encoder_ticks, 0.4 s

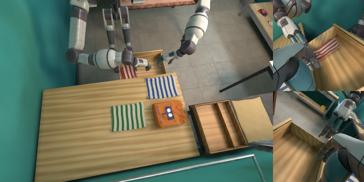R joints 83 23 -65 108 71 -71 -17, 578 155 857, -1 2 -100, -1 100 2, 71, tips 21 12 153, 30 104 155, 5 104 155. L joints 116 80 -103 110 122 -60 -75, 558 369 865, 0 -2 -100, 0 100 -2, 72, tips 21 -12 153, 30 -104 155, 6 -104 155. Torso joints 416. Base. Camera 1107 -4 1814, -32 8 -94, 16 99 3
2990,2305,1308,3282,2857,1239,1859,71,21,12,153,30,104,155,5,104,155,3369,2954,873,3294,3439,1369,1199,72,21,-12,153,30,-104,155,6,-104,155,416,0,0,2048

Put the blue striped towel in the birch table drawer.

3004,2286,1314,3238,2870,1237,1835,71,21,12,153,30,104,155,5,104,155,3353,2863,910,3154,3471,1328,1165,72,21,-12,153,30,-104,155,6,-104,155,415,0,0,2048
